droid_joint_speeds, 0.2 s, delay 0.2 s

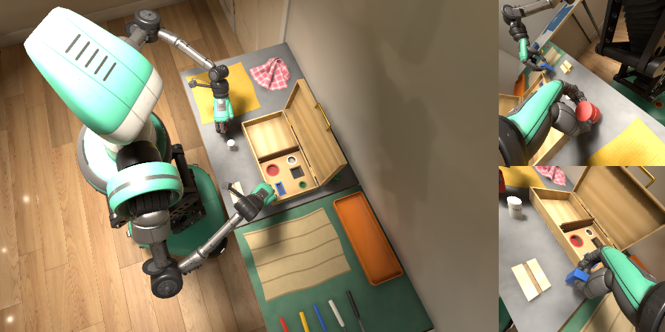R joints -14 39 11 135 51 -74 -5, 367 -235 76, -5 7 -100, 88 48 -1, 13, tips 15 33 124, 24 60 125, 6 61 125, -10 41 57, -22 41 51. L joints 62 63 -76 122 98 -60 -56, 329 107 73, 1 0 -100, 26 96 0, 37, tips 15 -20 124, 24 -72 126, 6 -72 125, -10 -41 57, -21 -41 52. Torso joints 257. Base. Camera 210 -546 1230, 13 35 -93, 94 -34 0

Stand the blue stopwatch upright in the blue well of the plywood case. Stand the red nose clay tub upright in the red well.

[0.49, -0.01, -0.21, 0.13, -0.37, -0.39, 0.80, 0.99, 0.000, 0.000, 0.000, 0.000, 0.000, 0.000, 0.000, 0.000, 0.000, -0.001, 0.005, -0.005, 0.000, 0.000, 0.000, 0.00, 0.00, 0.00, 0.00, 0.00, 0.00, 0.00, 0.77, 0.000, 0.000, 0.000, 0.000, 0.000, 0.000, 0.000, 0.000, 0.000, -0.002, -0.005, -0.004, -0.002, -0.006, -0.006, 0.000, 0.000, 0.000, 0.00]
